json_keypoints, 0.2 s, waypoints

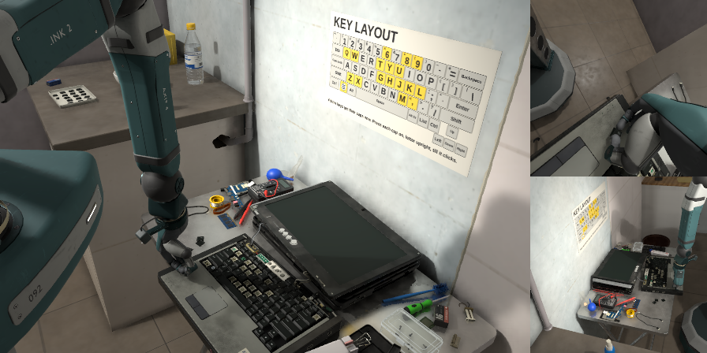R 189 372 40, 51 -24 -83, -60 59 -54, 6, tips 18 31 106, 18 60 109, 7 43 68. Base. Camera 387 -313 695, -4 86 -51, 100 5 0
{"arm": {"points": [128.1, 400.4, 139.4, 197.1, 364.5, 47.1, 181.8, 379.6, 33.3], "thumb": [18.2, 31.0, 106.5], "index": [18.0, 59.7, 108.6], "middle": [6.7, 43.4, 68.4]}, "base": [0.0, 0.0, 0.000]}

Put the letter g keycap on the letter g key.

{"arm": {"points": [128.1, 400.5, 139.5, 197.6, 364.0, 47.7, 181.2, 380.1, 32.9], "thumb": [18.2, 28.5, 107.0], "index": [18.1, 61.7, 108.7], "middle": [6.7, 43.4, 68.3]}}
